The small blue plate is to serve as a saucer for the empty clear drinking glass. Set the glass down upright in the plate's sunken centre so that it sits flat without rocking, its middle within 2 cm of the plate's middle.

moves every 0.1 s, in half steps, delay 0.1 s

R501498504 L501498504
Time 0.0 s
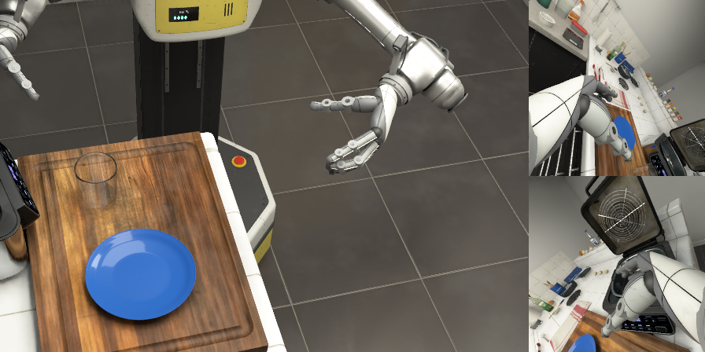C549 R401760511544534417411502454104t509490633i525612635m507613635r489613631e333781600 L545753498404519480477482596104t509510633i525388635m507387635r489387631e612795596

L487500504501500496500
L464502507501500489500
L443504512502498480500
L425510514505498475500
L410512514504498473500
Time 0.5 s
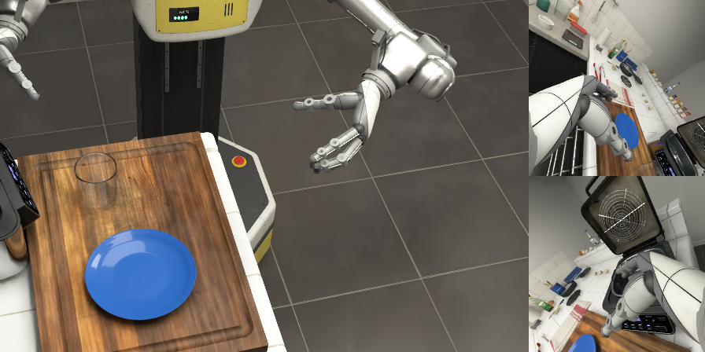C549 R401760511544534417411503454104t509490633i525612635m507613635r489613631e333781600 L536755499406529480474483595104t509510633i525388635m507387635r489387631e612791594

R501498502 L400514515503498472500
L396514517505498469500e463450445
L396516517505498471500
L396516517505498471500
L396516517505498471500
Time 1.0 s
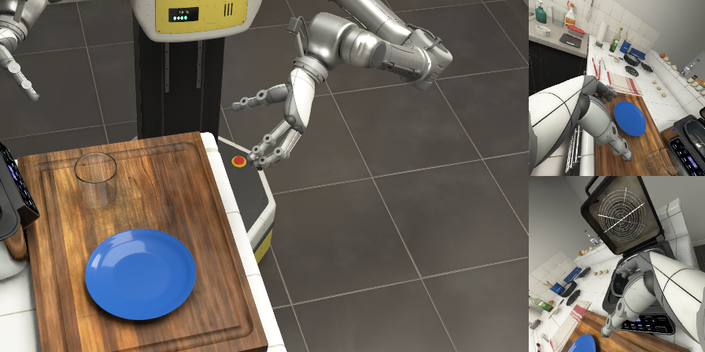C549 R401761511544534417411503454104t509490633i525612635m507613635r489613631e333781600 L508761503418553480469486594104t509510633i525388635m506387635r489387631e604777581

L396518517503498472500
L394522515503500472500
L395524515505500471500e402450443
L398524516505498471500e393458448
L398528516503498472500
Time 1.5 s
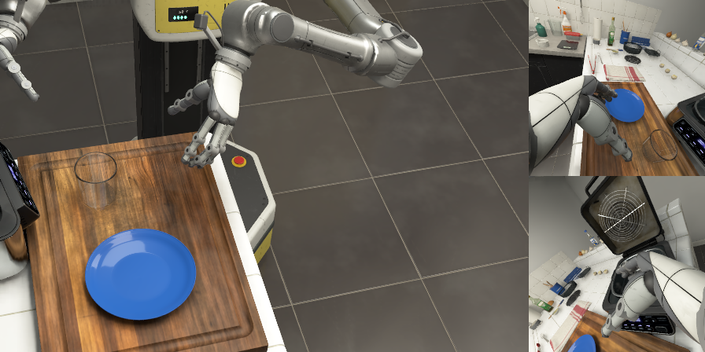C549 R401760511544534417411503454104t509490633i525612635m507613635r489613631e333780600 L479768506436574482464491593104t509510633i525388635m506387635r489387631e583762565

L397532514503498472500
L407534511503498472500
L421538509503498472500
L443534506502498474500
L463530503502498479500
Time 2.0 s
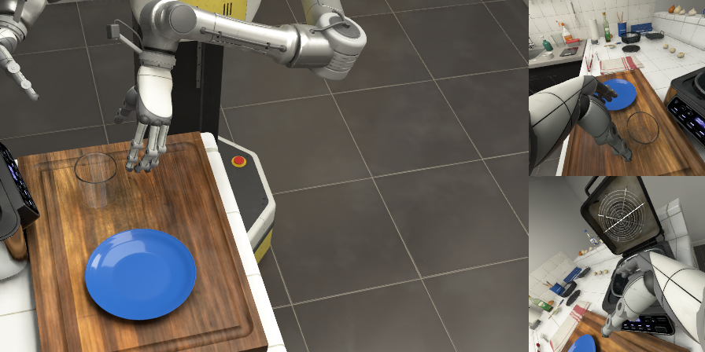C549 R401761511544534417411503454104t509490633i525612635m507613635r489613631e333780600 L455779509459590485461498592104t509510633i525388635m507387635r489387631e552752556

L484520503502500487500
L497508503501500496500
hold
hold
hold
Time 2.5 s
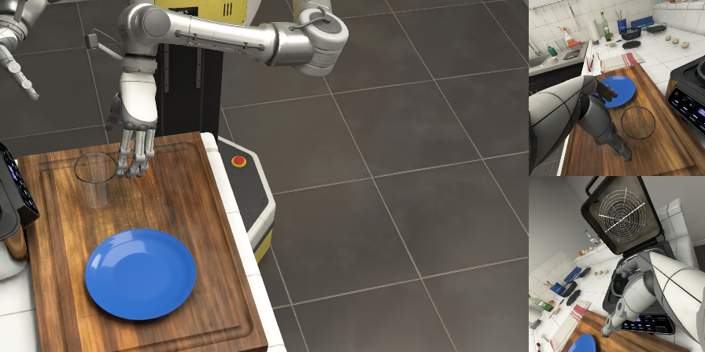C549 R401760511544534417411502454104t509490633i525612635m507613635r489613631e333780600 L452783509466593485460500592104t509510633i525388635m507387635r489387631e543750555

hold
hold
L502496506
hold
L501496504
hold
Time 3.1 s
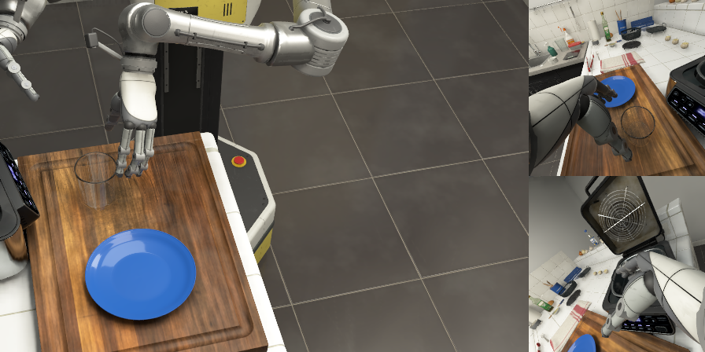C549 R401760511544534417411503454104t509490633i525612635m507613635r489613631e333780600 L451783509466593485460500592104t509510633i525388635m507387635r489387631e543750555

hold
L486518496
L471540488t500498500i500502500m500502500r500502500e465532496
L463558484t501495501i500505501m500505500r500505500
L464564486t501492500i500508500m500508500r500508500
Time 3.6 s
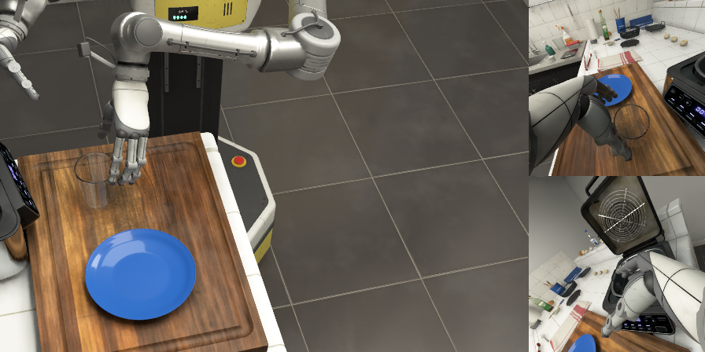C549 R401760511544534417411503454104t509490633i525612635m507613635r489613631e333780600 L447789507466593486461500592103t509509633i525389635m506388635r489388631e540752555

L474552491t502491500i500509500m500510500r500510500
L486534496t502490500i500510500m500511500r500511500
L494516500t502490500i500510500m500511500r500511500
Lt501494500i500510500m500510500r500505500
L503498501t500499500i500504500m500505500r500505500
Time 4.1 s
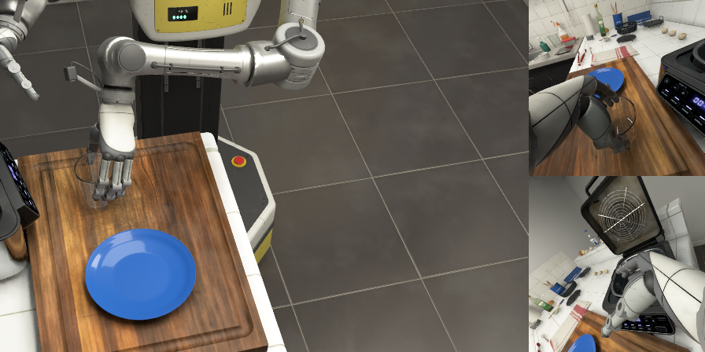C549 R401760511544534417411503454104t509490633i525612635m507613635r489613631e333780600 L441800505466593486461500592075t511495634i525405636m506404635r489404631e534759555

Lt500498500i500499500m500501500r500505500
Lt501482500i500506500m500503500r500506500
L501498504t502466497i499516499m500508499
Lt503457492i499522497m500512498
Lt503460493i498522498m500514498r500506500
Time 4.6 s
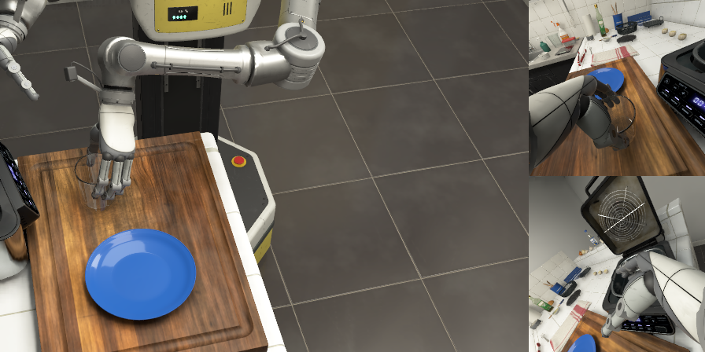C549 R401760511544534417411503454104t509490633i525612635m507613635r489613631e333780600 L441800505466593485460500592069t512491634i525408635m507405635r489409631e534759555

Lt503462493m500515498
Lt502466494i498520498m500514498
Lt502470495i499517498m500512498
L501496502t501473497i499515499m500511499r500504500
L501484502t501477498i499512499m500508499r500503500
L503470501t500482499i499509500m500507500
L507456496t500485500i499507500m500506500r501502500
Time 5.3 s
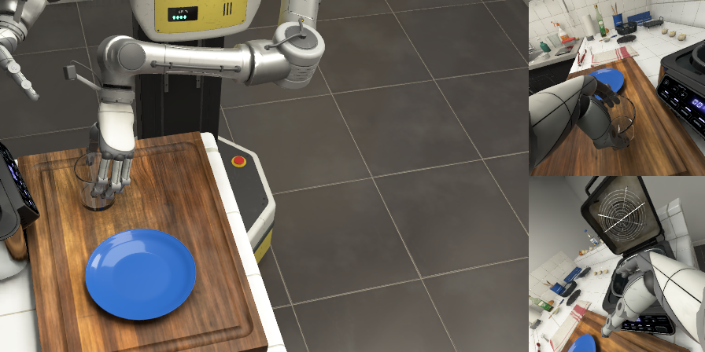C549 R401761511544534417411503454104t509490633i525612635m507613635r489613631e333780600 L441798504466593485461500592069t512492634i525408635m507406635r488411632e534758555

L511450490t500483499i499508500m500507499
L514458485t501478498i499511499m500508498
L514474485t501471497i499514499m500510499r500503499
L510488491t501470497i498515499m500510499r500504499e500504500
L504494499t501471497
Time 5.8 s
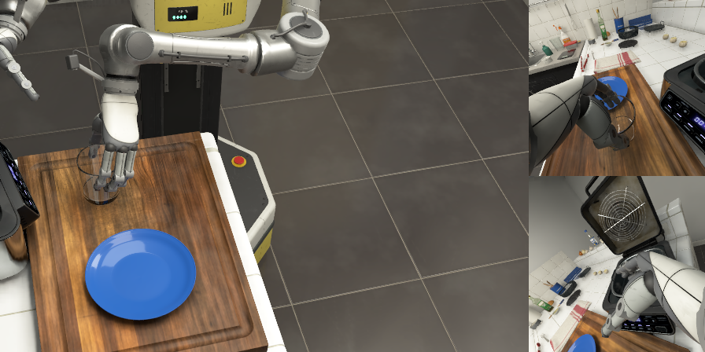C549 R401760511544534417411503454104t509490633i525612635m507613635r489613631e333780600 L444789500466593486460500592069t512492634i525409635m507406635r489411631e535752555

Lt501472497
Lt501472497i499514499
Lt501472497
Lt501472497
L506496494t501473497
L516496478500496500500t501473497
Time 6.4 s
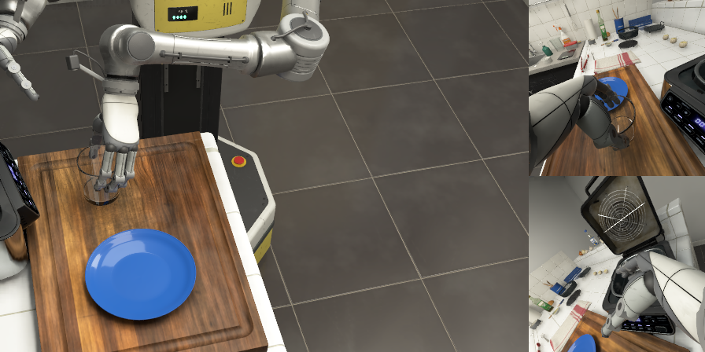C549 R401760511544534417411503454104t509490633i525612635m507613635r489613631e333780600 L444789500466593485461500592069t512492634i525409635m507406635r489411631e535753555

L528496457500490500500t501473497
L537496440500488500500t501473497
L546496427498486501500t501473497
L551496416498486501500t501473497
L554496411498486501500t501473497e482502502
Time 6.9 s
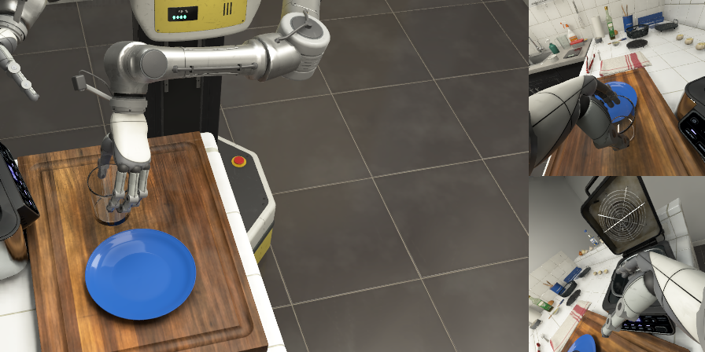C549 R401761511544534417411503454104t509490633i525612635m507613635r489613631e333780600 L452789486467593483453500588069t512492634i525409635m507406635r489411631e535752555

L554496411498486501500t501473497e468502500
L548504420498486501500t501473497i498513499
L542514434497488499500t501473497
L530526457497492499500t501474497r501503500
L517532476t501473497
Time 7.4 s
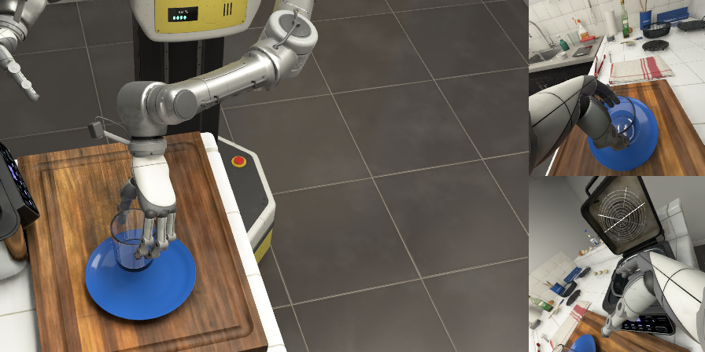C549 R401761511544534417411503454104t509490633i525612635m507613635r489613631e333780600 L465791462470593480442499582069t512492634i525408635m507406635r489411631e528752556

L510530491t500473497
L506520500t500473497
L503508503t500474497e492500502
L501500504498500501500t500474497e492496502
Lt500474497e492496502
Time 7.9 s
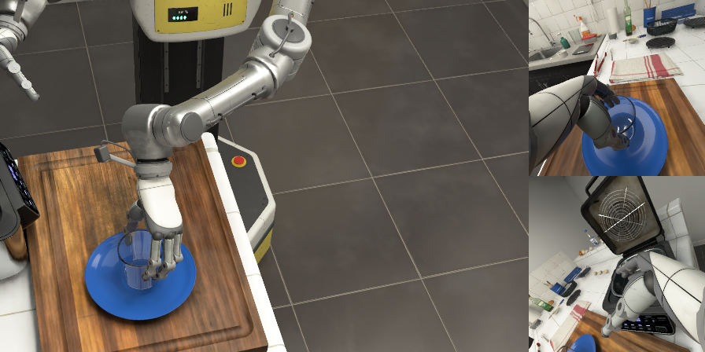C549 R401760511544534417411503454104t509490633i525612635m507613635r489613631e333780600 L467798458470593479441500581069t512492634i525408635m507406635r489411631e526755556

Lt500474497
Lt500474497
Lt500474497
L503500503t500487500i499507500m500505500r500502500
Lt500499500i500500501m500501500r500500501
Lt500501500i500499500m500499500r500499500
Lr500499500
L501500504t500501500i500499499m500499500r500499499
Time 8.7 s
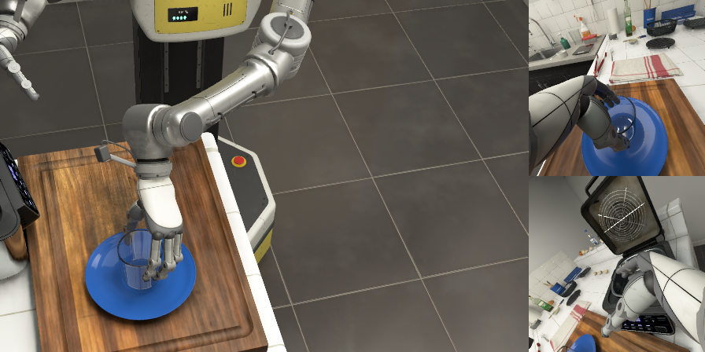C549 R401760511544534417411503454104t509490633i525612635m507613635r489613631e333780600 L467798458470593478441500581072t511495634i525407636m507405636r489410632e527754556

Li500499500m500499500r500498500
Lt499504500i500495500m500495500r500495500
Lt499507500i500491500m500492500r500488500
Lt499505500m500494500r500489500
hold
hold
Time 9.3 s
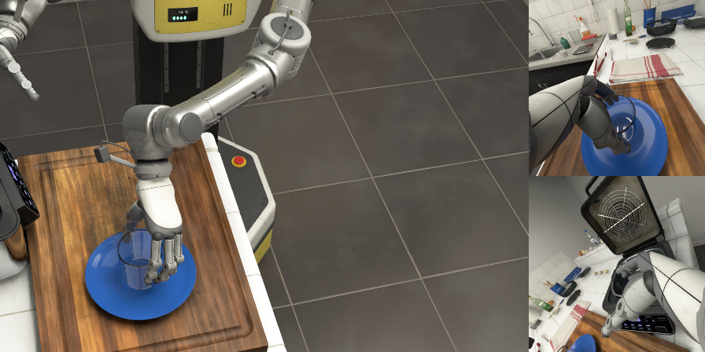C549 R401760511544534417411503454104t509490633i525612635m507613635r489613631e333780600 L467798458470593478441500581087t510501634i525399635m507397636r489399631e526754556

hold
L504488507t499503500i500496500m500496500r500496500
L509474510t499507500i500493500m500493500r500493500
L516456516t499509499i500492500m500491500r500491500
L520438523i500494500
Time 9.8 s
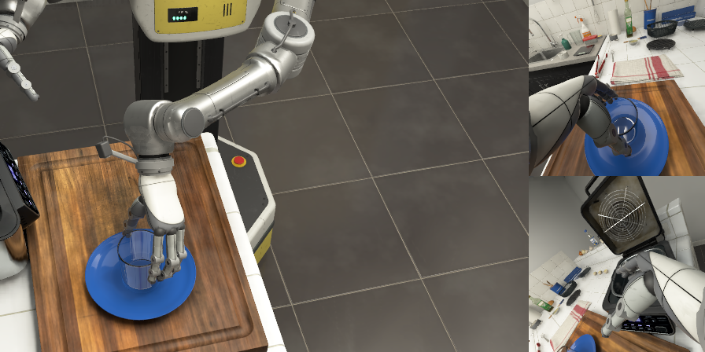C549 R401761511544534417411503454104t509490633i525612635m507613635r489613631e333780600 L468795459470593478441500581098t509506634i525392635m507392636r489392632e528753556

L523426526
L523422533
L523420539
L522420541e531468505
L519428540
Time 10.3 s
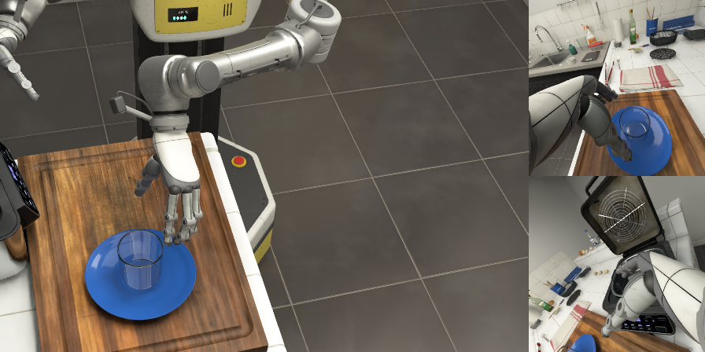C549 R401760511544534417411503454104t509490633i525612635m507613635r489613631e333780600 L474775467470593477441501581104t509510633i525389635m507388636r489387632e539743556

L515444535
L510464524
L506484511
L501494504
hold
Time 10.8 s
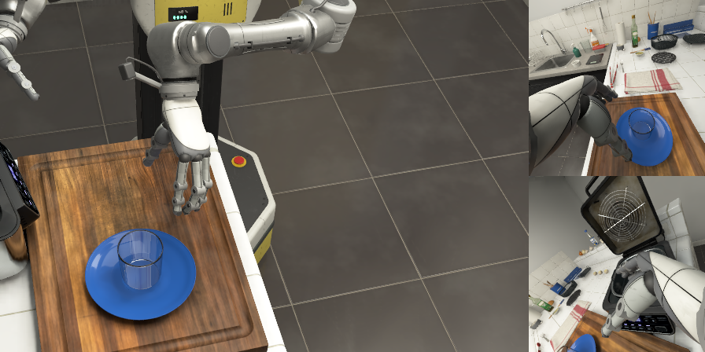C549 R401760511544534417411503454104t509490633i525612635m507613635r489613631e333780600 L477765473470593478441500581104t509510633i525389635m507388636r489387632e545737557

hold
hold
hold
hold
hold
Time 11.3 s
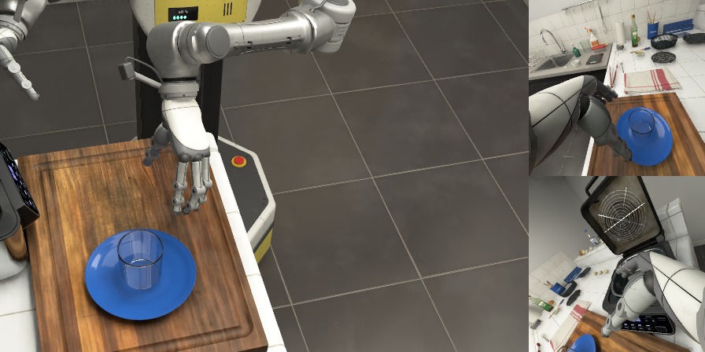C549 R401760511544534417411503454104t509490633i525612635m507613635r489613631e333780600 L477765473470593478441500581104t509510633i525389635m507388636r489387632e545737557

L501498504
hold
hold
hold
hold
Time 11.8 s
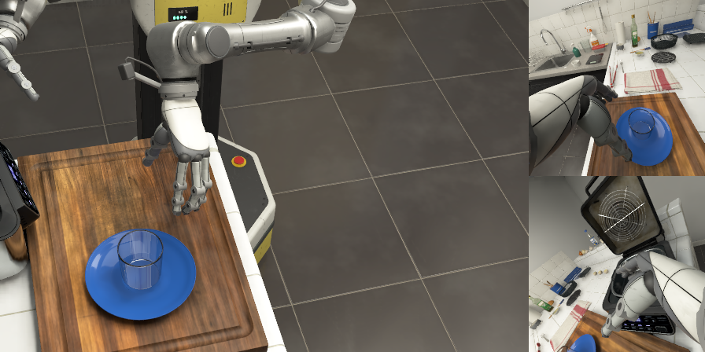C549 R401760511544534417411503454104t509490633i525612635m507613635r489613631e333780600 L477765473470593478441500581104t509510633i525389635m507388636r489387632e545737557

done
